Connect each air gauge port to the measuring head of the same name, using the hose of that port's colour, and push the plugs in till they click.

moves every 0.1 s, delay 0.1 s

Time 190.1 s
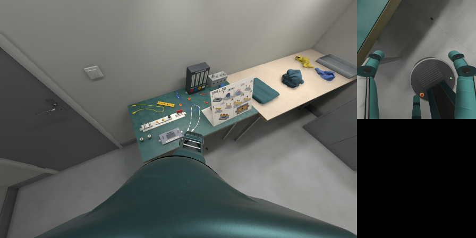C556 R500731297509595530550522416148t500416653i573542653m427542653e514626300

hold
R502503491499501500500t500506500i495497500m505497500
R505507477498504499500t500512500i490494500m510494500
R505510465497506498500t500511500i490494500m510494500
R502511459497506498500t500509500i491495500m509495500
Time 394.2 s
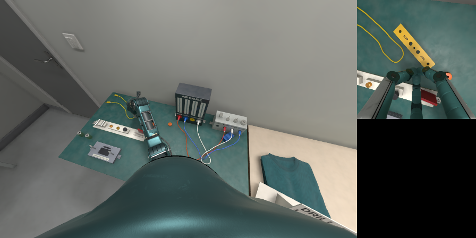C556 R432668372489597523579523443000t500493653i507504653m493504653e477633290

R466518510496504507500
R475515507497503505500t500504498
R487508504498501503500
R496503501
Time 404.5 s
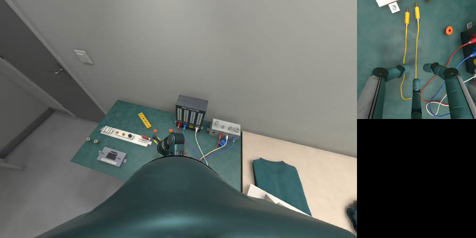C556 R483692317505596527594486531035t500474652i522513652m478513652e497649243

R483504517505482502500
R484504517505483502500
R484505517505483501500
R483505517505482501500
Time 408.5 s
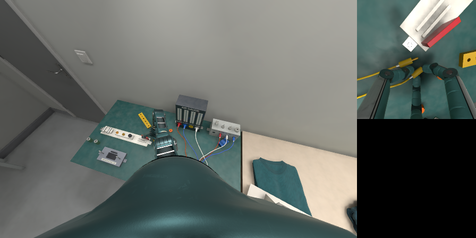C556 R459710346485598511508490599017t500485651i519511651m488507651e484629298

R503497497507500512500t500523486i473484483m528484479
R503498497508500514500t500522486i479488487m525485481
R503498498510500515500t500520487i484491491m521487484
R503496499511500515500t500516491i491494496m514490490
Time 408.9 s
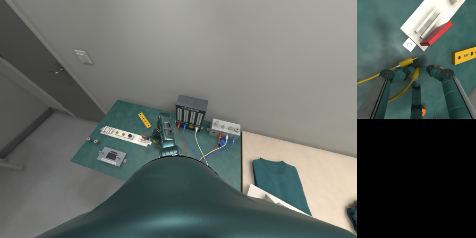C556 R459709345471593520510482598007t500487651i512507648m492504649e489637288

R503492498510500515500i490494495m514490490
R502487498510500515500i490493495m514490490
R502481498510500515500i489492494m514489490
R502478498509501514500i489492494m514489490
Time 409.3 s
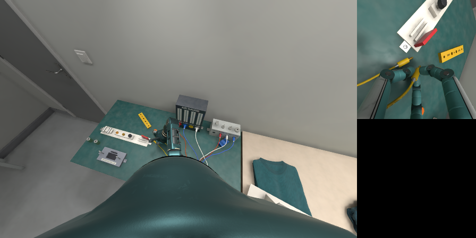C556 R460704345449578535516469594008t500488650i513508649m492504649e495643277

R502485499505500508500i489492494m514489490
R501494500502500503500i489492494m514488490
Ri490492494m513488490
Ri490492494m513488490
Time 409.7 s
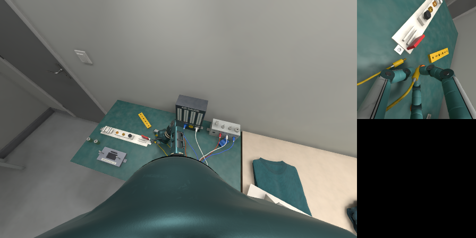C556 R460698345441570541520464591008t500488650i513508649m492504649e497645272

Ri490491494m513487490
Ri490491494m513487490
R504497499501502500500t499516491i490491494m513487490
R512490498502506500500i490491494m513487489
R523484497503510500500t499516490i490491494m512486489
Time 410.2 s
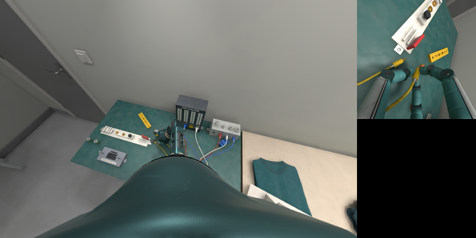C556 R461698345442570542521464591008t500488650i513508649m492504650e497645271

R533481497505513500500i490491494m512486489
R541484497506516500500t499517489i489490493m514485488
R546490496506517500500i489490493m514485488
R549495497506517500500t499519488i486488491m516484486
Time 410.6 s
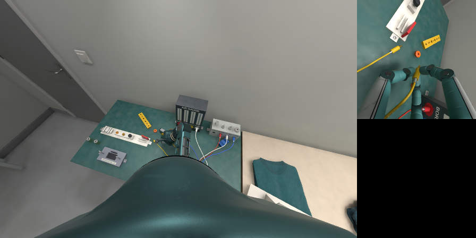C556 R472692344449567554535459584007t500489650i514508650m492504649e500648261

R550498497506516499500t499519487i481486487m519483483
R550498497506517499500t499520487i479485485m520482481
R550498497507517500500t499516489i475483482m516485485
R549497496507517500500i475482481m516486485
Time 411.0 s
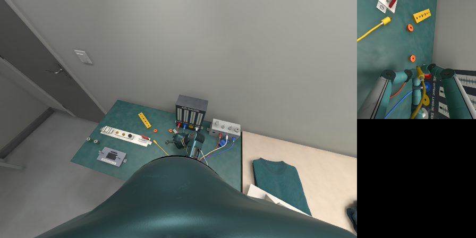C556 R493689342465562570553452570003t500494647i517510651m496502647e500649252

R549497496506517499500t499514491i475481481m520488483
R549497497506517499500i475482481
R550498498506517500500i476482482
R550501497506517500500t500513492i478484484m518490485
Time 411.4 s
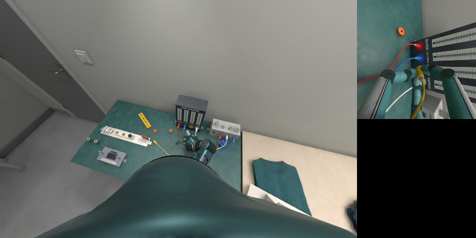C556 R515688341484555582568446549004t500493647i516509651m495503648e499649248

R549503497506517499500t500508496i485487490m513493491
R548507497506517499500t500510494i481485487m515491488
R548511497506518500500t500513492i478483484m518489485
R545516498506517500500t500511494i481485487m516491488
